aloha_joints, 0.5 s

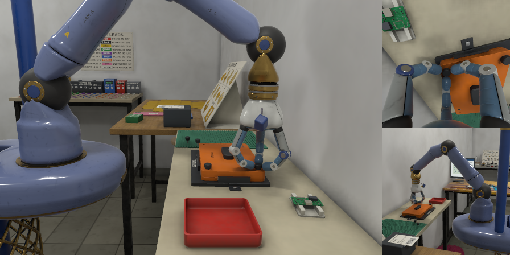R joints 2 34 -14 92 10 54 -154, 551 -108 835, 1 0 -100, -71 71 -1, 20, tips 0 -18 133, 16 9 133, -15 9 133. Torso joints 426. Base. Camera 398 -673 1047, 1 98 -22, 100 -1 1
[0.042, 0.600, -0.243, 1.607, 0.166, 0.948, -2.694, 0.14, 0.000, -0.018, 0.133, 0.016, 0.009, 0.133, -0.015, 0.009, 0.133, 0.426, 0.000, 0.000, 0.000]

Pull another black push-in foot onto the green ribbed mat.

[0.045, 0.607, -0.239, 1.613, 0.168, 0.933, -2.697, 0.08, 0.000, -0.013, 0.133, 0.012, 0.007, 0.133, -0.011, 0.006, 0.133, 0.426, 0.000, 0.000, 0.000]
